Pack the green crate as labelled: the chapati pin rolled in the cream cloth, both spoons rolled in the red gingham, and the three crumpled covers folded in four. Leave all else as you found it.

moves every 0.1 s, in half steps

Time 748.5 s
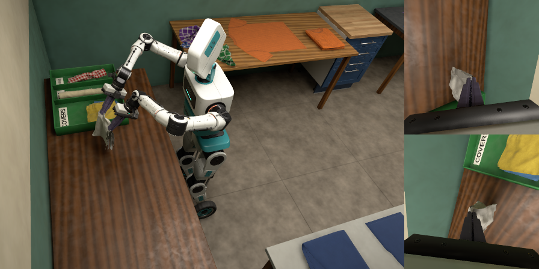C548 R398835573454581462570559540002e448776670 L414835545442580484430441460003e503769500

R499500504 B500500458
L499500504 B500500445
R499500504 Le500492506 B500500437
B500500433
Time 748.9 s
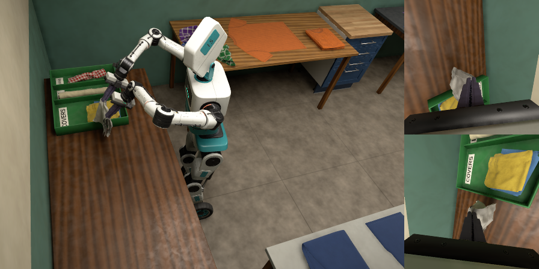C548 R395835602449581471576559527002e460776686 L406835571440580494424441473002e487768509

L500498500 B500500434
B500500440
B500500449
B500500461
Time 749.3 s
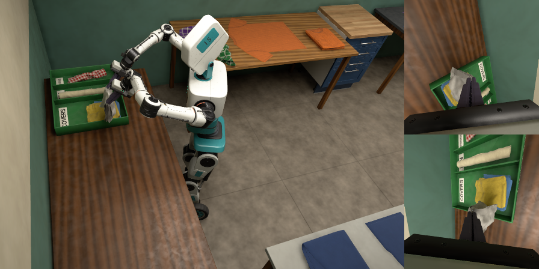C548 R397835630444580480580559513002e477776702 L402835597440580504420441487002e470768524

R499500498 B500500477
R499500496 L501500498
L500500494
hold
